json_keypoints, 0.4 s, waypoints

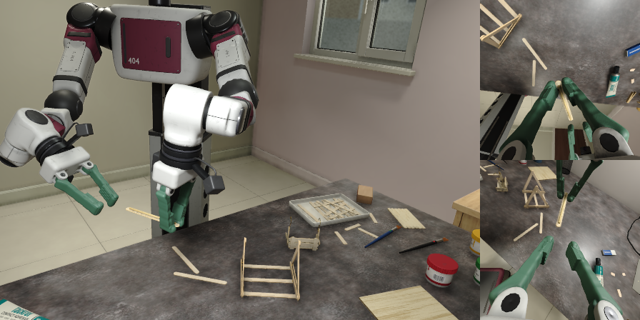R 538 110 162, 15 83 -54, 98 -17 0, 24. L 560 263 162, -3 -14 -99, 98 -21 0, 8. Camera 1098 502 503, -91 -21 -35, -25 97 6
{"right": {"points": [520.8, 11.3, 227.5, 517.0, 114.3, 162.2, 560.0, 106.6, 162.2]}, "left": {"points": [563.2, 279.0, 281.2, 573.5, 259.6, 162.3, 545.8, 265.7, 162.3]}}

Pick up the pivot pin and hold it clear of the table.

{"right": {"points": [520.7, 11.4, 227.9, 516.7, 114.3, 162.5, 559.7, 106.8, 162.6]}, "left": {"points": [565.9, 266.0, 281.7, 572.2, 247.5, 162.9, 552.6, 251.2, 163.0]}}
